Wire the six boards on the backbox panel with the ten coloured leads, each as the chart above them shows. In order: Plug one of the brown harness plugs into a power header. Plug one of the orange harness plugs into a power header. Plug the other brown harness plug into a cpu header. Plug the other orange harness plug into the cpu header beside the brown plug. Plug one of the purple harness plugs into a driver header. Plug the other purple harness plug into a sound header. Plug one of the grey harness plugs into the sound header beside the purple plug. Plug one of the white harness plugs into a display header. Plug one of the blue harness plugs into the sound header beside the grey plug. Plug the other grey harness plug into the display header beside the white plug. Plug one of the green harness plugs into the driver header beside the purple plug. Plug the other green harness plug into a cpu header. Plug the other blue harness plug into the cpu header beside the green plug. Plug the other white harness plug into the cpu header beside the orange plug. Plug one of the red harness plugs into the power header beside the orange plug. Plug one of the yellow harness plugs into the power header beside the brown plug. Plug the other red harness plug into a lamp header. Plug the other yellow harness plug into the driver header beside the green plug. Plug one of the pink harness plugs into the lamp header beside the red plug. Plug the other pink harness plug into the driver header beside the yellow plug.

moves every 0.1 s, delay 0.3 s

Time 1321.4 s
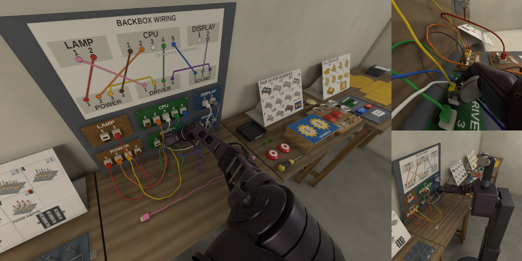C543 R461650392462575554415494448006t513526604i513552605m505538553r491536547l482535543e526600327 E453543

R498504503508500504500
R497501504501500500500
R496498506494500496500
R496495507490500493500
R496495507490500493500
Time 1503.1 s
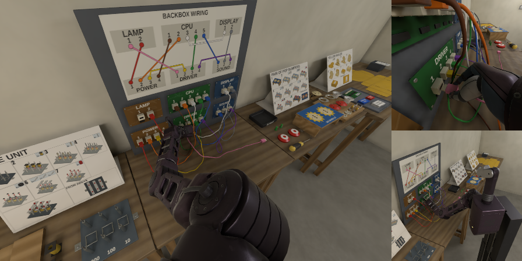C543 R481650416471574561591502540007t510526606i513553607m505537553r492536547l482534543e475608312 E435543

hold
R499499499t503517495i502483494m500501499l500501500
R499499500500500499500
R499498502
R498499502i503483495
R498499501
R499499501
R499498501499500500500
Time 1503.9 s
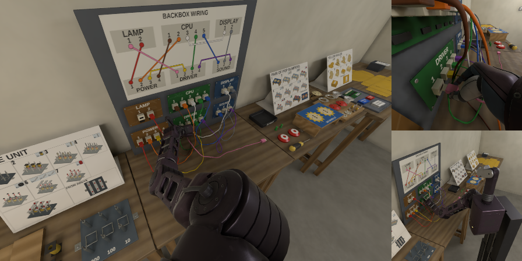C543 R480650417472575560592501540007t510526606i512553607m505538553r492536547l482535543e475607314 E435543

R499498501498500499500
R499499501500500501500t504518495i503481494
R499501501503499503500t504520494i503479493
R498500501502499502500t505523492i503477491
R498499501499499500500t506524491i503475490
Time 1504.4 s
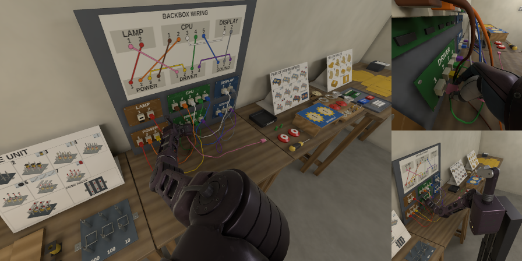C543 R480650418473576559592502540007t509526606i513553607m505538552r492536547l482535543e475606315 E435543

Rt506526490i503473488
Rt507528489i503471487
hold
hold
R496502500503500502500t509537481i507463479
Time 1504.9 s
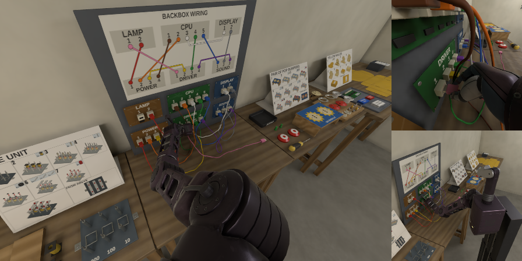C543 R480650419471575559591503541006t508527605i514553607m505538552r492536547l482535543e475606316 E435543

R495503500505500503500t510541477i508459475
R494502501502499501500
R494500502497499498500i509458474
R494499503495500497500
R494499503496500498500
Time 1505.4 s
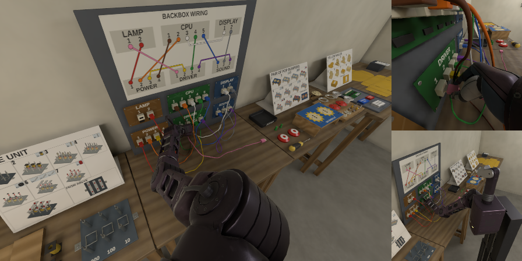C543 R479651419469572562591503541004t507529605i513554607m505538552r492536547l482535543e476607315 E435543

R495503502504499502500
R495505500510499506500
R495503500504499503500t514533481
R495498502494499497500
R494496503489500493500
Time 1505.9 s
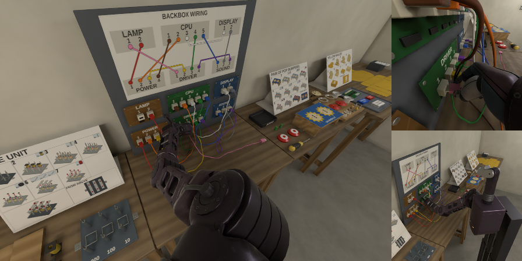C543 R478651420470572562591503541000t503535602i513559607m505538552r492536547l482535543e476607316 E435543

R494496503490500493500
R495500501498499499500
R496503499506499504500
R496503498506499504500
hold
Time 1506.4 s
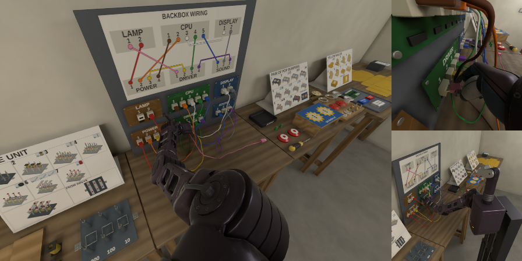C543 R478650420475580555592502540000t502537601i513560608m505538552r492536547l482535543e475603320 E435543

hold
R496502499499500502500t514528484i508453475
R497502499498499504500t514525486i508455478
R497501499497499505500t513524488i507457480
R498501498497499505500t513522489i506459481
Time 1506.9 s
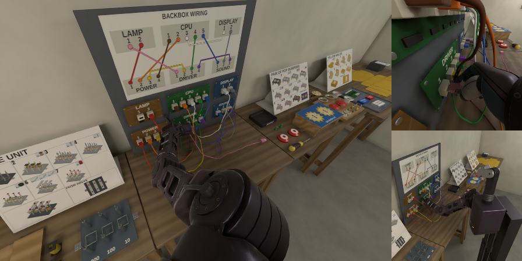C543 R478650420471575560591503541000t502538601i513560608m505538552r492536547l482535543e476605318 E435543

R498501498498500504500t513521490i506460483
R498501497498500503500i505461483
R498500497t512521491i505462484
R498500497499501501500
R497500498500501500500
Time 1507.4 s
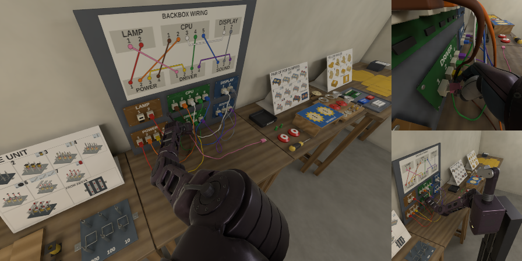C543 R479650420465575556591512540000t503535602i514558608m505538552r492536547l482535543e475604318 E435543

hold
R497501499i504466485
hold
hold
hold
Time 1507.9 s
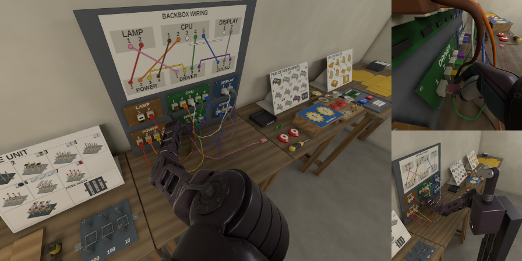C543 R479650419465575556591513539002t503533604i514556607m505538552r492536547l482535543e475604318 E435543

R498500498t511522491i503468487e497499499
R499500497501499499500t511521491i503469487e496500498
R500500496501499497500t511521492i503470488e498502496
R500499495502500497500t510521492e500503496
R501499495502501497500t509521492i503472489
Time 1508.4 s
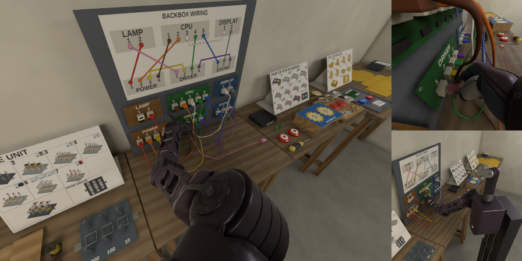C543 R479650419465575557591513539002t504532604i515556607m505538552r492536547l482535543e474604317 E435543

R501499495501502498500t509517495i503478493
R501500495501504498500t508512497i501483495
R500499495501505498500i500484495
R500499495501506498500
R499499496501505499500m500500501
